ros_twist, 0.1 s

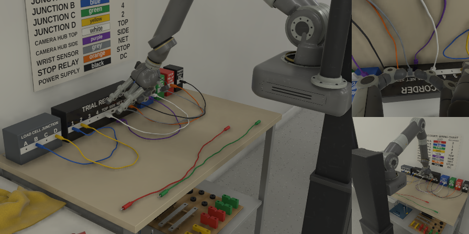R 696 32 91, 40 7 -91, 5 99 10, 17, tips 0 -21 158, 30 124 157, 0 19 161, -30 124 158. Base. Camera -388 1323 761, 52 -76 -40, -82 -58 3

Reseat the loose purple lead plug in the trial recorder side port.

twist: {linear: {x: -0.012, y: 0.134, z: -0.069}, angular: {x: -0.04, y: -0.03, z: -0.19}}
gripper: {position: 0.017}
thumb: {thumb_x: 0.000, thumb_y: 0.000, thumb_z: 0.000}
index: {index_x: 0.000, index_y: 0.000, index_z: 0.000}
middle: {middle_x: 0.000, middle_y: 0.000, middle_z: 0.000}
ring: {ring_x: 0.000, ring_y: 0.000, ring_z: 0.000}
cmd_vel: {linear: {x: 0.000, y: 0.000}, angular: {z: 0.00}}
